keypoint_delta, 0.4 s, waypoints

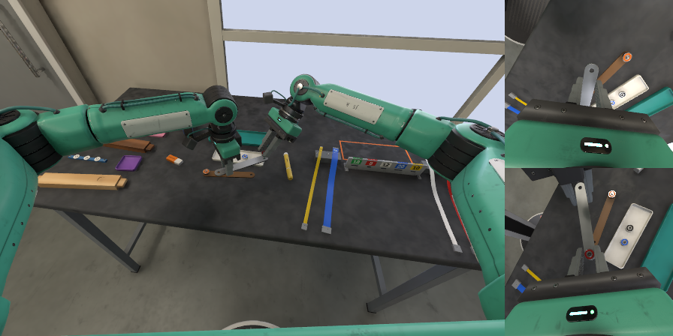R 39 456 497, -51 81 -27, -45 2 89, 21. L -75 473 439, 0 100 0, -44 0 90, 24. Camera 564, 0 73 68, 100 0 0

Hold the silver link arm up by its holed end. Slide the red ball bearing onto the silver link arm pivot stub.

R500503500492500518510499482 L500499500511500478490500521
